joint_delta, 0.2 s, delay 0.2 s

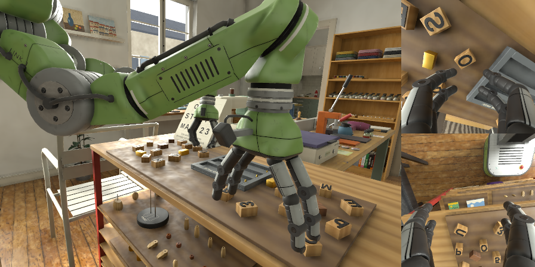R joints 46 -39 78 77 111 158 -25, 300 -426 108, 0 0 -100, 0 100 0, 126, tips 18 -74 147, 18 74 147, -18 74 147, -18 -74 147. L joints -14 22 40 40 134 140 -95, 561 42 72, -15 -10 -98, 55 -84 0, 47, tips 18 34 147, 18 -29 146, -18 -29 146, -18 29 146. Torso joints 709. Base. Camera 42 -614 285, 60 78 -20, 80 -60 3

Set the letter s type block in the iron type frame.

L554537465486526501545499t500497500i500497500m500497500r500503500 B500500500
